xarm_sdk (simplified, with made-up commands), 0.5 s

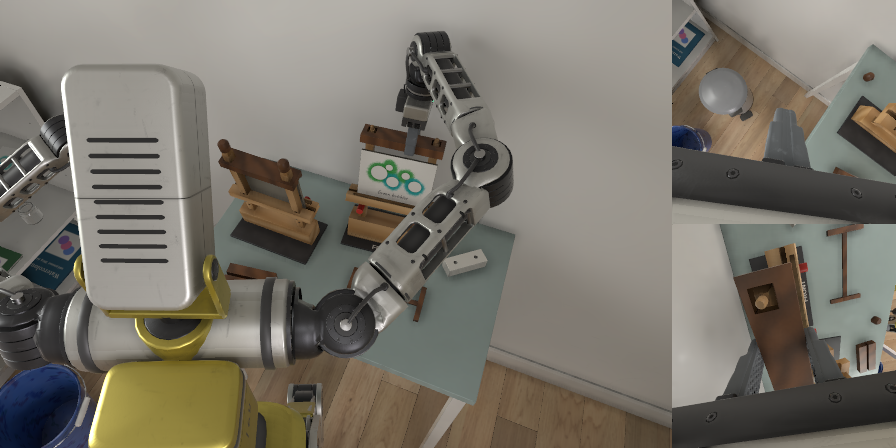R 500 -378 297, -11 5 -99, -94 31 13, 42. L 478 251 266, 49 0 -87, 0 -100 0, 0. Base. Camera -237 -212 1006, 59 0 -80, -2 -100 -1
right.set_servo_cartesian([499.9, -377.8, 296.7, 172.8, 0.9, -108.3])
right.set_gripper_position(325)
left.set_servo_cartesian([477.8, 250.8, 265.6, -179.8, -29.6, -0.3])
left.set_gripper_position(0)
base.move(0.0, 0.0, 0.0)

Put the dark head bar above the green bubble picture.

right.set_servo_cartesian([495.2, -376.2, 268.8, 171.5, 0.8, -108.3])
right.set_gripper_position(248)
left.set_servo_cartesian([477.8, 250.6, 265.6, -179.8, -29.6, -0.3])
base.move(-0.2, 0.0, 0.0)
